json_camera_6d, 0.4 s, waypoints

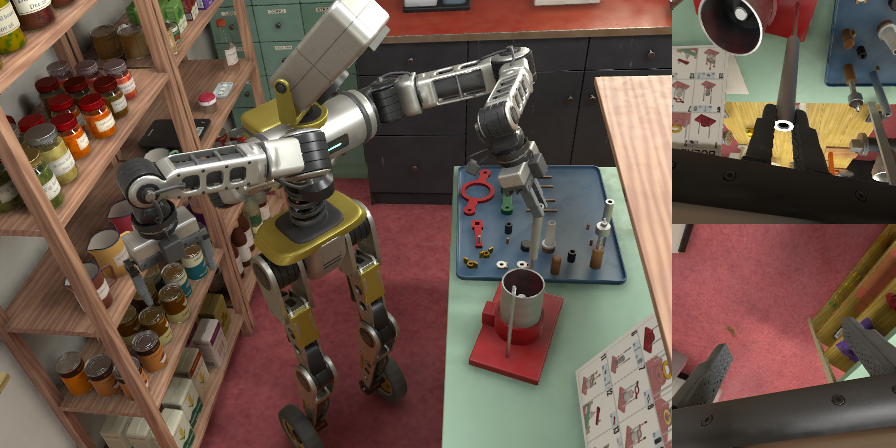R -268 95 1100, 11 75 65, 79 -46 40, 110. L 403 -33 1281, 50 77 41, 44 -63 64, 17. Base. Camera 2031, -11 -75 -65
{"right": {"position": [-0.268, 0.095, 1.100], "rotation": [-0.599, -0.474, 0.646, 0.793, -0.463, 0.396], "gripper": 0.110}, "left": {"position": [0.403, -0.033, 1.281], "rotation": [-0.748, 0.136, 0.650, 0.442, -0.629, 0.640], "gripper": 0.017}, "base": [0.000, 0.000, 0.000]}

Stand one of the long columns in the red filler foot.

{"right": {"position": [-0.268, 0.095, 1.100], "rotation": [-0.599, -0.474, 0.646, 0.793, -0.463, 0.396], "gripper": 0.110}, "left": {"position": [0.411, 0.022, 1.329], "rotation": [-0.748, 0.135, 0.650, 0.442, -0.629, 0.640], "gripper": 0.010}, "base": [0.000, 0.000, 0.000]}
